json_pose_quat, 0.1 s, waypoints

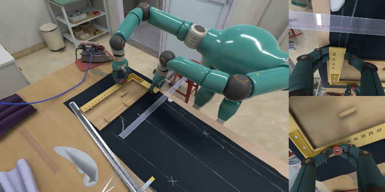R 474 -447 44, 1 0 -100, 94 -33 1, 16, tips 0 -17 145, 12 16 146, -12 15 147. L 390 -267 26, 2 -23 -97, 100 2 1, 35, tips 0 26 145, 12 -25 146, -12 -26 146. Base. Camera 895 105 672, -49 -44 -75, -67 75 0
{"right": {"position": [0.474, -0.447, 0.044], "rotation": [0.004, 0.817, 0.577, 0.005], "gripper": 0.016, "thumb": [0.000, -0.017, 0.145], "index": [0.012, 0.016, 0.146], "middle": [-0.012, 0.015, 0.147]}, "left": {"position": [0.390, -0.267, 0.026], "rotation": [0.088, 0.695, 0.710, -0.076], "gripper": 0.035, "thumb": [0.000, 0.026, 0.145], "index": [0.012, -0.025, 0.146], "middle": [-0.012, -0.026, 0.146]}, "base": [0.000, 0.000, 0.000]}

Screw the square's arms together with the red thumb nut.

{"right": {"position": [0.474, -0.446, 0.044], "rotation": [-0.001, 0.934, 0.357, 0.005], "gripper": 0.000, "thumb": [0.000, -0.009, 0.142], "index": [0.012, 0.011, 0.145], "middle": [-0.012, 0.010, 0.145]}, "left": {"position": [0.390, -0.267, 0.028], "rotation": [0.085, 0.695, 0.709, -0.076], "gripper": 0.021, "thumb": [0.000, 0.014, 0.141], "index": [0.012, -0.016, 0.144], "middle": [-0.012, -0.016, 0.144]}}
